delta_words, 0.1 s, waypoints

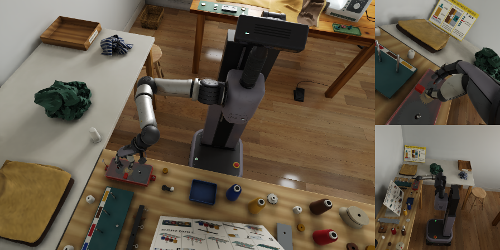R -207 856 352, -8 93 -37, -98 0 19, 21, tips 13 22 105, 20 56 105, 5 56 105, -8 34 56. Base. Camera 1728, 5 83 55, 100 -6 0

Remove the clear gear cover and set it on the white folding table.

R down 4 near 2 tipaway 0 close 1t500501499i500500500m500500500r500500500 B500500500
